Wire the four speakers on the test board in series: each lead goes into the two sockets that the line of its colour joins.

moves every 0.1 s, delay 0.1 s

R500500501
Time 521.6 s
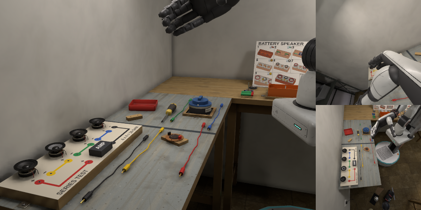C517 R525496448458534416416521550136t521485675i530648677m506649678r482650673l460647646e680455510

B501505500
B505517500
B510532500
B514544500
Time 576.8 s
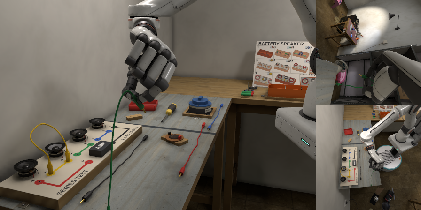C517 R489547402457572446562481424000t526551655i526577657m509564589r486561580l469560572e589463468

R489538512500501495500i501497499
R486537514501502496500m500500501r500499501
R481535518501503498500l501499501
R477532521500503500500t500506497i500496498
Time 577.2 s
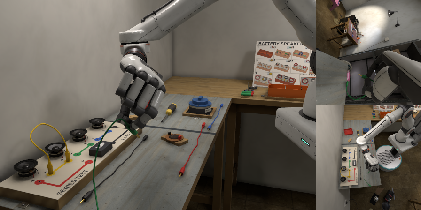C517 R483565407461576448559477423000t526551655i527578657m509564589r486561580l469560572e577472469

R472528525500503501500t500507496i500495497r499500499
R467523529500504503500t501508496i501494497m500500499
R464517532501504505500i501493497l500501499
R463513534501504507500t501509495i501492496r500501499
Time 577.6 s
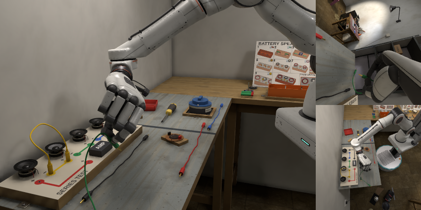C517 R469577419457575449556477420000t526551655i526578657m509564589r485561580l469559573e567484473

R460510535501504508500t501510495
R461509535501504508500
R462508536502504509500
R462509536502505509500
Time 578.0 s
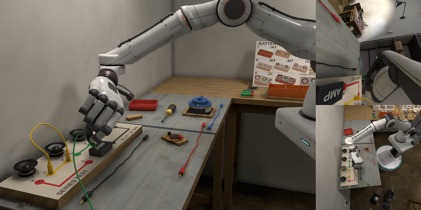C517 R451582433448570452554484418000t526551655i526578657m509564589r486561579l469560572e559497480

R466509534502505509500
R472510529501504508500
R481510521501503505500
R489511513
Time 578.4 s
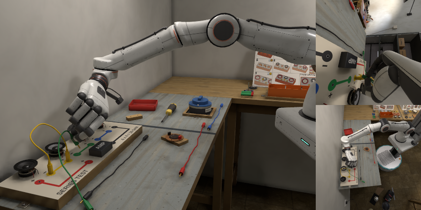C517 R436586447438565456551491415000t526551655i526578657m509564589r486561579l469560572e554513486

R495506507
Rt501508496i501493497
R500497500t501506497i501496498
Rt501505497i501497498
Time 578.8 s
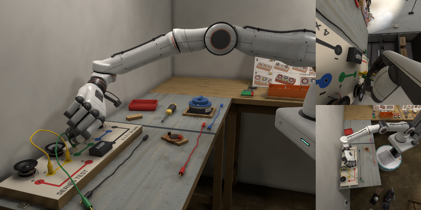C517 R434589450437565457551492414000t526551655i526578657m509564589r486561579l469560572e552519488

Rm500500501l501499501
R501500499500500501500r500500501
R500504498
R499508497
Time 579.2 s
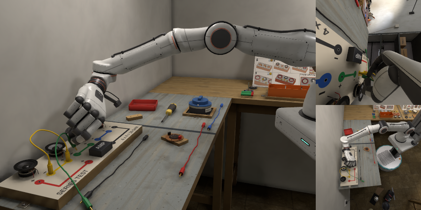C517 R433589450436564457550492414000t526551654i526578657m509564590r486561580l469559573e552519487

R500508497
R501504499
R501501500
R501500500
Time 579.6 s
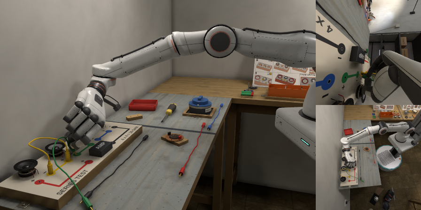C517 R433592449437564457551492414000t526551654i526578657m509564590r486561580l469559573e552521487

R501500501
hold
R501501501
R502501500i500496499
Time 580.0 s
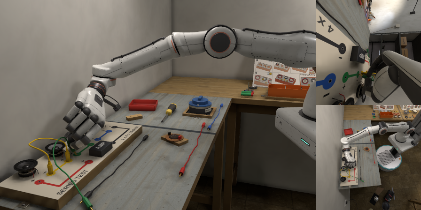C517 R433592449436564457550492414000t526551654i526578657m509564590r486561580l469559573e552521487

R505501501t500506497i500495498
R507501502t501507497i501494498r500500499
R508501503i501493497m500500499
R507501504t502508496i502492496
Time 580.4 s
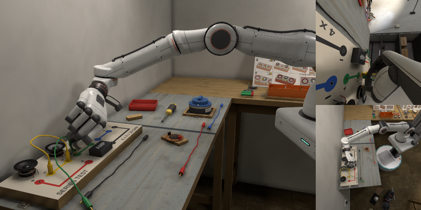C517 R434593449436564457550492414000t525552654i526578657m509564590r486561580l469559573e552519487

R507501504t502509496i502491496
R507501503t502510495l500501499
R505501502
R503500501
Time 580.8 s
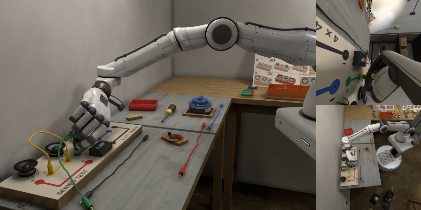C517 R437593451436564457550492414000t525551654i527578658m509564589r486561580l469559572e553516488

hold
hold
hold
hold
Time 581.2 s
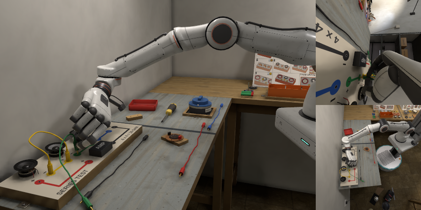C517 R437593451436564457550492414000t525552654i527578658m509564589r486561579l468560572e553515488

hold
R501495500
R500491500
R502491502t502507497i501494497
R505494505t501504498i500496498
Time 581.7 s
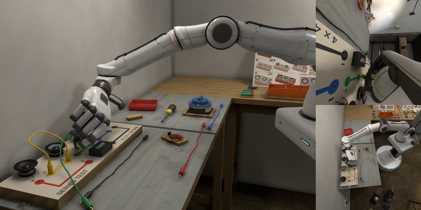C517 R437592451436564457550492414000t525551654i527578658m509564589r486561579l468560572e554514488

R504496505l501500501
Rm500500501
Rr499500501l501499501
hold
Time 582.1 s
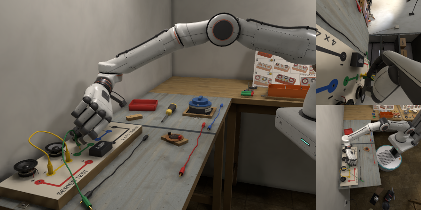C517 R438590453436564457550492414000t525551654i526578658m509564589r486561580l469560572e554512489

hold
R499503498
R498507497
R498507497
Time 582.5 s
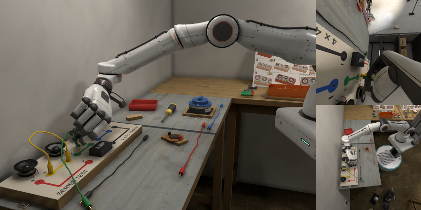C517 R437591452437564457551492414000t525551654i526578658m509564590r485561580l469559573e554513489

R500503499
R502501500
R502500501
R501500503
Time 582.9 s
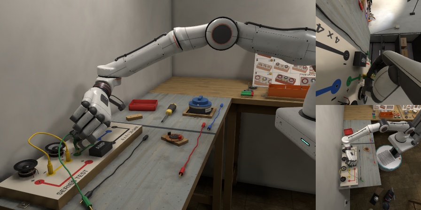C517 R437593452436564457550492414000t525551654i526578658m509564590r485561580l469559573e553515488

R500501504
R501501502t501505498i501495498
R502500500i501496498
R502499501
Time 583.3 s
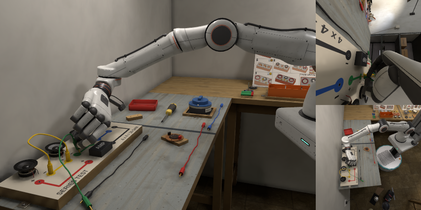C517 R437594453437564457551492414000t525551655i526578658m509564590r485561580l469559573e553516489

R501500503
R500500501
R500500497
R500499495
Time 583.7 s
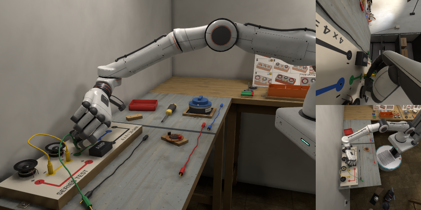C517 R437594453437564457551492414000t525551655i526578658m509564590r485561580l469559573e553516489

R500499495
hold
hold
hold
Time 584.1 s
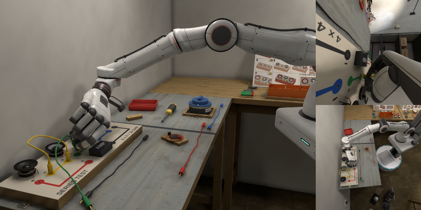C517 R437594451437564457550492414000t525551655i526578658m509564590r485561580l469559573e553516488

hold
hold
hold
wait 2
R501495500
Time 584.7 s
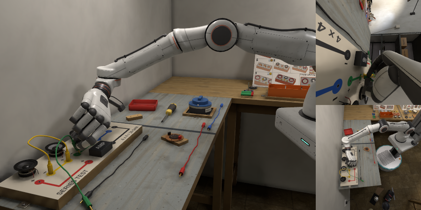C517 R437594451436564457550492414000t525551655i526578658m509564590r485561580l469559573e553516488

R501492500
R499491499
R497493497
hold
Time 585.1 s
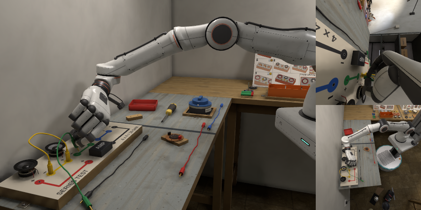C517 R436591451436564457550492414000t525551655i526578658m509564590r485561580l469559573e553515488

R500498499
R501498500
hold
hold
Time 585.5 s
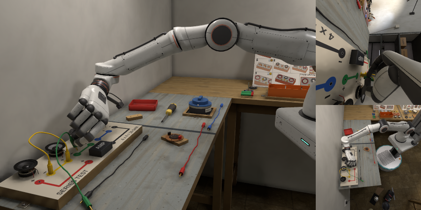C517 R436591451437564457550492414000t525551655i526578658m509564590r485561580l469559573e553516488

hold
hold
R500503500
R499507499
R500507499
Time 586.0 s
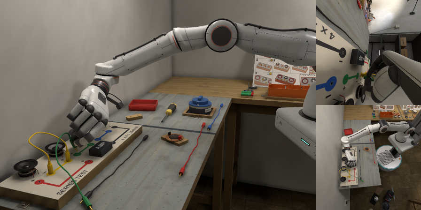C517 R435592451437564457550492414000t525551655i526578658m509564590r485561580l469559573e553517488

R501504500
hold
R502500500
R501500502
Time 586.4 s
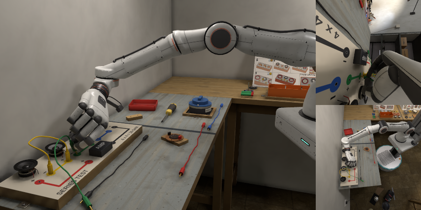C517 R435594450436564457551492414000t525551655i526578658m509564590r485561580l469559573e553519488

R500500503
R501499502
R502499501
R502500502
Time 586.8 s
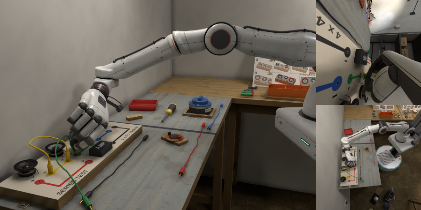C517 R435594451437564457551492414000t525551655i526578658m509564590r485561580l469559573e552519488

R501500503
R502501502
R504501501
R506501500
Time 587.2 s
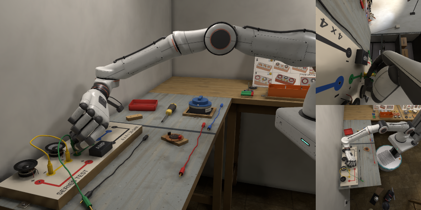C517 R435595452437564457551492414000t525551655i526578658m509564590r485561580l469559573e553519489

R506500499
hold
hold
hold
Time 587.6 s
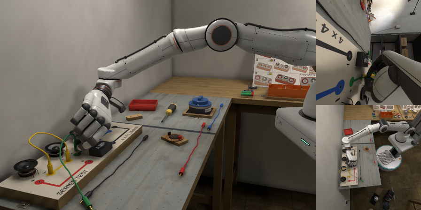C517 R437595452436564457550492414000t525551655i526578658m509564590r485561580l469559573e553516489

Rt502508496i501492496m500499502r500499501l501500501
Rt502513494i502487493
Rt503515493i503486492m500500501r500500499
R501500500t503516492i503485491m500501499l500500499
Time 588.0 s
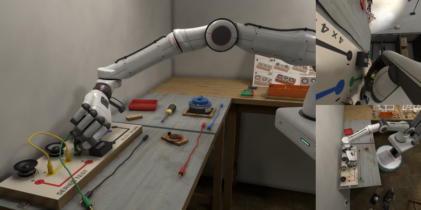C517 R437595452436564457550492414000t525551655i526578658m509563591r485560581l469559574e553516489

R501502499m500501498r500501498
R502505499t503517491i503483490l500501499
R502507499t504520489i504480488
R502509499t504523488i505477486
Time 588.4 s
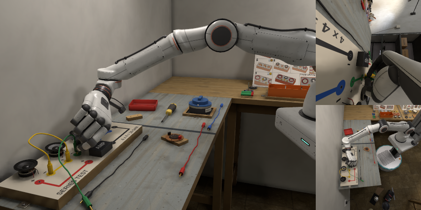C517 R437596451436564457550492414000t525552655i526578658m509564590r486561580l468559572e553517488

R502509499t505526485i506475483
R502509499t505528484i506472481
R502509499t506531481i507470478
hold
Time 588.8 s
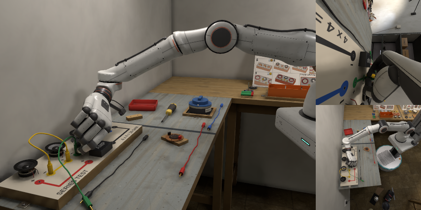C517 R437598451436564457550493414000t524552654i526578658m509564589r486561580l468560572e553518488

hold
R502509499
R502511499
Rt506530482
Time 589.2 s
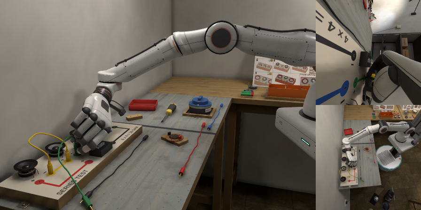C517 R437598451436564457550493414000t523552655i526578658m509564589r486561580l468560572e553518488

hold
hold
hold
R502502500t503516492i503484490
R501498500t500501500i500499500
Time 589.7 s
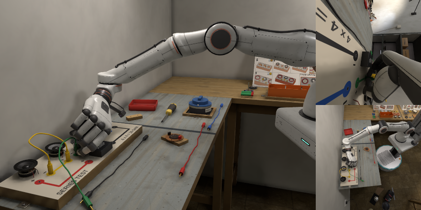C517 R437599451436564457550492414000t523552655i526578658m509564589r486561580l468560572e553519488

R500495500t500499500i500501500
R499491500t500498500i499502500
R498489500t499497500i499502500
R498490500t499497500i499502500
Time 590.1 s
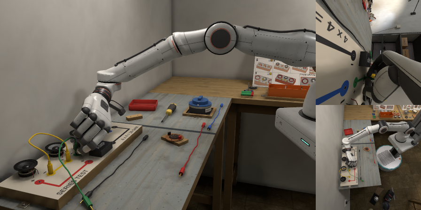C517 R437597451437564457550492414001t523550655i526580658m509564589r486561580l468560572e553519488

Rt500496500i499505499m500498506r500497504l501497503
Rt501499500i499505498m500499508r501496505l500498504
R501499500t502501500i500504498m499500508r500498509l501497508
Ri500500499m499499509r500499506l501500505
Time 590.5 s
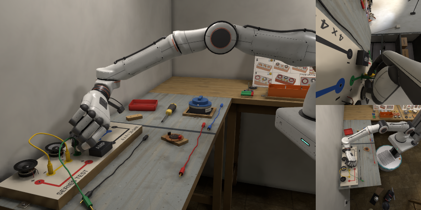C517 R436595451437564457550492414006t523547655i525586657m509563596r486558584l468557576e553518488

Rt501505500i500497500m499499509r500500509l502499508
Rt500506499i500495500l501499505
Rt500505500i501495500r500500504
Rt500498500i501495500
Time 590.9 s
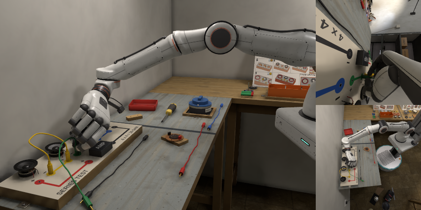C517 R436595451436564457550492414000t524552655i525584657m509561605r486557594l470555584e553518488

Rt501503498i501495498m500501500
Rt502515492i503485491m500500496r500500496l500501497
Rt504527485i505477484l501501496
Rt504528483i505474482m500500495r500500496
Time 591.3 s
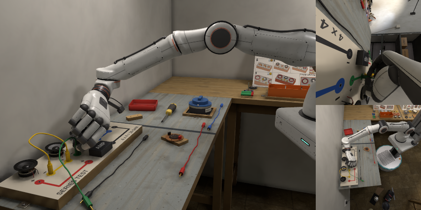C517 R436595451436564457550492414000t525553654i527580656m509562603r486557592l470556583e553518488

Rt504529483i505474483m500500495r500500496l501501496
Rt505529483r500500496
Rm500500496r500501496l501501497
Rt505529482m500500496r500501496l500501497
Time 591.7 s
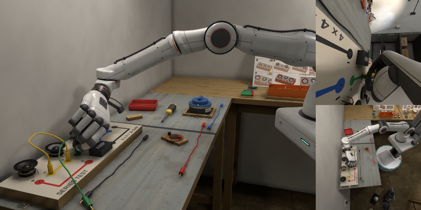C517 R436595451436564457550492414000t524554654i526580656m509562598r486557587l470557578e553518488

R501500499
R501502499m500500496r499501496l500501497
R502504499m500500496r499501496l500501497
R502506499
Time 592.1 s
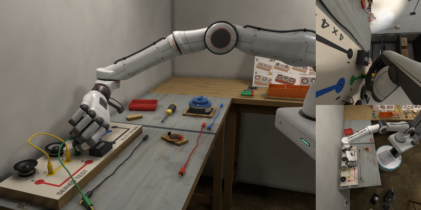C517 R436596451436564457550492414000t524554654i526580656m509562593r486558583l470558575e553519488

R502508499m500501497r500502498l500501498
R502510498
R502512498
R502514498
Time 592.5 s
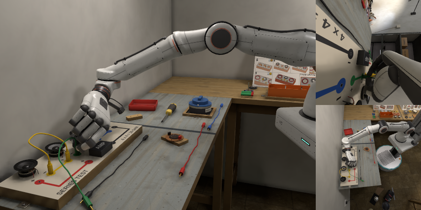C517 R436596451436564457550493414000t523554654i526580656m509563589r486560580l469560572e553519488

R502516498
hold
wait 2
R503514499
R502514500
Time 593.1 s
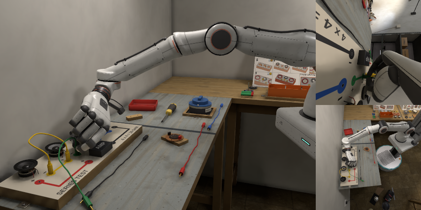C517 R436596451436564457550493414000t521555653i526581656m509563589r486560580l469560572e552519488

R500515500
R499515499
R500515496t508527484i506472482m500501500r499501499
R502515494
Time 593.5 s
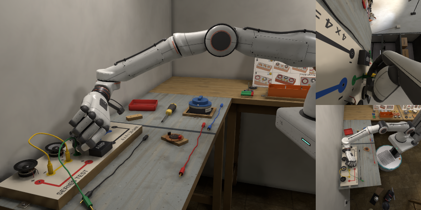C517 R436597452436564457550492414000t521555652i526581656m509563589r486560580l469560572e552521489

R504515495
R505515496
R504515497
R502514498
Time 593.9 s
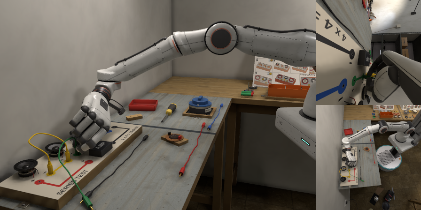C517 R436597452436563457550492414000t521555653i526581656m509564589r485561579l469560572e553519488

hold
hold
R502509498
R501504499
R501501499
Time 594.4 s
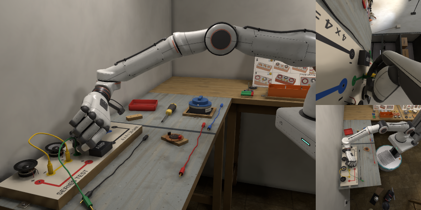C517 R436597452436564457550492414000t521555653i526581656m509564589r485561579l469560572e552519488

R501499500
R501498500
R501498500
hold
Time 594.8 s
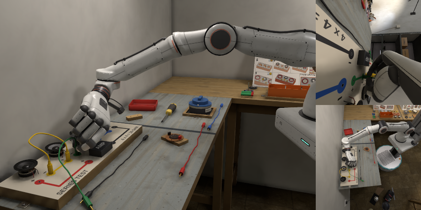C517 R436596451437564457551492414000t521554653i526580656m509564589r485561579l469560572e553519488

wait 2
R501499500t505522488i504479487
Rt501508496i501492496
R501500500t500499500i500501500
R502499500t500498500
R504495502t500498500i500502500
